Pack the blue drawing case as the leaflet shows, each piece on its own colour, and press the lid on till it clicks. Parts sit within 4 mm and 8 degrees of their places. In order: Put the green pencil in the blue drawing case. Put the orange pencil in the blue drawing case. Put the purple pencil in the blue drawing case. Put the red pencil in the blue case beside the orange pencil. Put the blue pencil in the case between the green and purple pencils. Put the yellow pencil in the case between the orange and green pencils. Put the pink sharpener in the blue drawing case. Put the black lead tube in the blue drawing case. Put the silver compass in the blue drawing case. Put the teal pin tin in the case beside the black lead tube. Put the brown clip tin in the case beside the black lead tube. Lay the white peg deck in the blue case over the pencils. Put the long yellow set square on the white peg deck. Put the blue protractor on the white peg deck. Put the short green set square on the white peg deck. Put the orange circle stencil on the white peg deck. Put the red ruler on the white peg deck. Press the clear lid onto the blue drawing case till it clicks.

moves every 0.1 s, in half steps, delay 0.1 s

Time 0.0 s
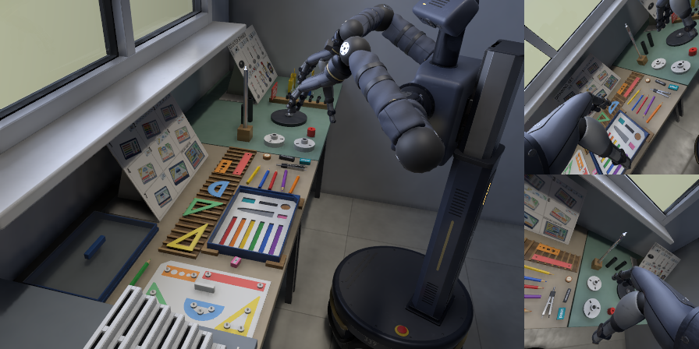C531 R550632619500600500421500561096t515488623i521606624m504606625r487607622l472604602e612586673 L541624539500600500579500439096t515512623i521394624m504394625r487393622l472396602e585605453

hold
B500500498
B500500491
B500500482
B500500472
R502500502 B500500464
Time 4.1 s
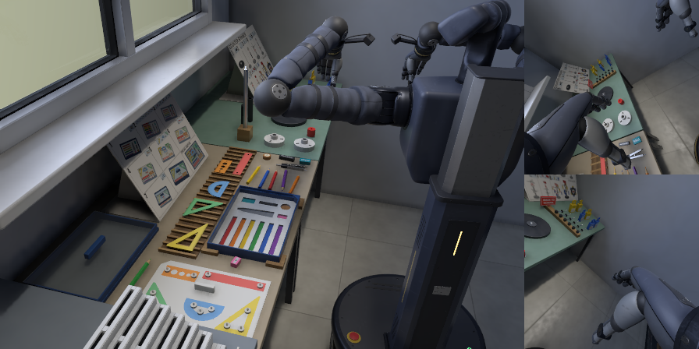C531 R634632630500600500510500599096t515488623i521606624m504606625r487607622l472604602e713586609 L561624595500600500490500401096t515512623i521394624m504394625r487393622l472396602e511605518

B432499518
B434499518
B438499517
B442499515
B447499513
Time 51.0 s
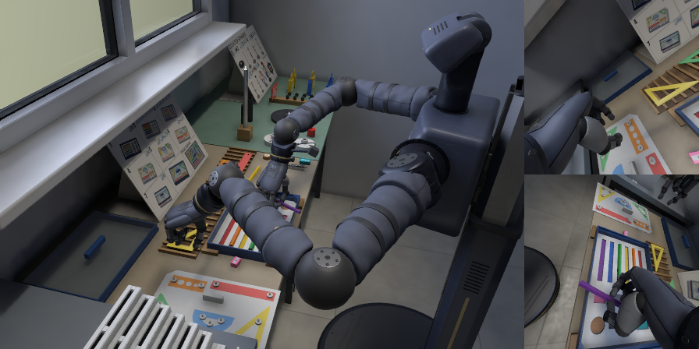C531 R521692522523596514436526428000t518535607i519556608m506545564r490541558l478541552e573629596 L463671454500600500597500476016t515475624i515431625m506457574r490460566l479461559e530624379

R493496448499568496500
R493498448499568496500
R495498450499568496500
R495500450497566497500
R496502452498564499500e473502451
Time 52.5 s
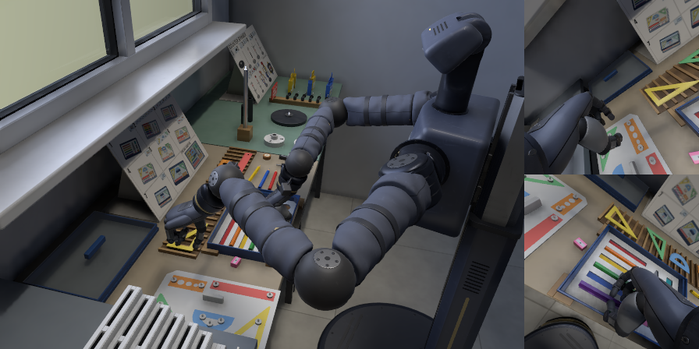C531 R518697496527594481408531524000t518535606i519556608m506545564r490541558l478541552e561638574 L463671454500600500597500476016t515475624i515431625m506457574r490460566l479461559e530624379

R501510504496502501500
R503512503
R500512502
R500510500
R500508500
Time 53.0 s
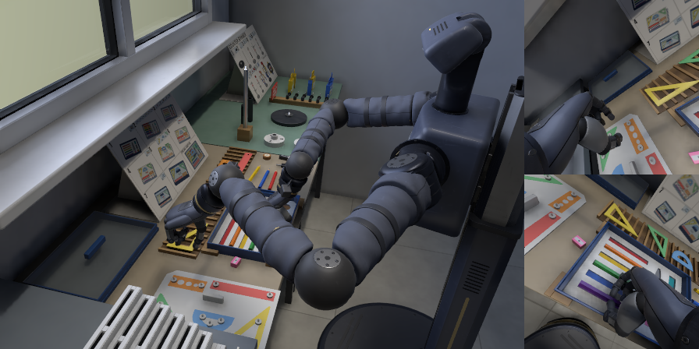C531 R518700497526594479408531524000t518535606i519556608m506545564r490541558l478541552e562640575 L463671454500600500597500476016t515475624i515431625m506457574r490460566l479461559e530624379

R500506500
hold
hold
Rt500502499i500497498r500501500
Rt500501499i500499499
Rt500499500i500501500r500499500
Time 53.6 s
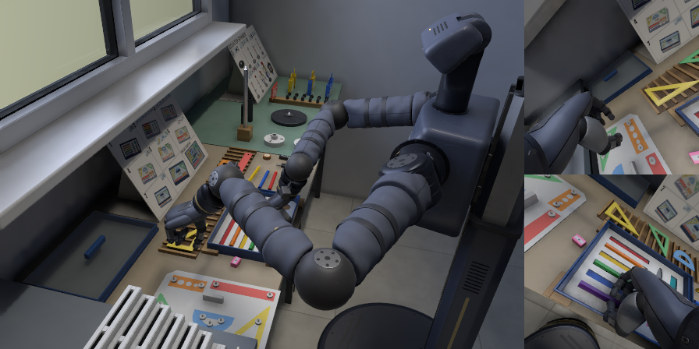C531 R518701497526594479408531524000t518535606i519556608m506545564r490542558l478541552e562640575 L463671454500600500597500476016t515475624i515431625m506457574r490460566l479461559e530624379

Rt500498500i500502500r500499500
Rt500496502i500504500
Rt500494502i500505500
Rt500494500i499505500m500499504r500500503l500498502
Rt500494500i499504500m500500506r500499504l500499504
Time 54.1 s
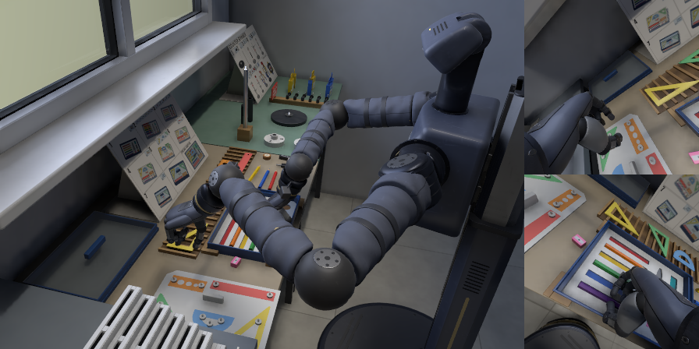C531 R518701497526594479408531524005t518533607i519560608m506545564r490541558l478541552e562640575 L463671454500600500597500476016t515475624i515431625m506457574r490460566l479461559e530624379

Rt500495500i499504500m500500506
Rm500500506l500500503
Ri499502500r500500502
Rt500499500i500499500r500500504l501499503
R502500500t500502500i501496499m500500499r500500502l501499501
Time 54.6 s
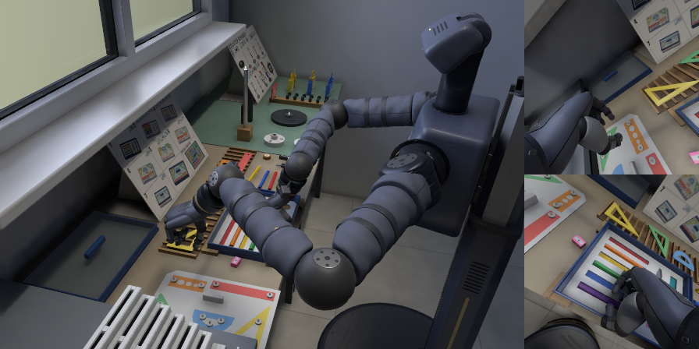C531 R518701497526594479408531524011t518528606i518565608m506544573r490540562l478540557e562640575 L463671454500600500597500476016t515475624i515431625m506457574r490460566l479461559e530624379

R504494499t500503499m500500497r500501498l501500498
R503484503r500500497
R501470518501500504500t499501501i499502501m500500502r500500502l500500502
R499462537504500507500t500500501r500499503l500499503
R500472564507498511500m500500502r500501503
